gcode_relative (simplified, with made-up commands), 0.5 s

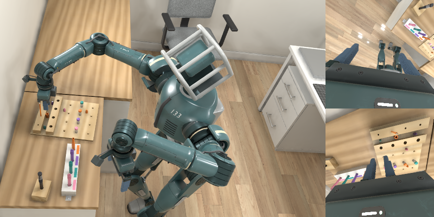R 544 -322 190, 0 1 -100, -41 -91 -1, 22. L 440 254 450, 0 0 -100, 0 -100 0, 110. Base. Camera 734 791 1428, -41 -55 -72, -89 42 19

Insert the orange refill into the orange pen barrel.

T1 G91 G1 X15.9 Y-67.8 Z-23.1 A-0.4 B0.3 C-0.7 S22.3
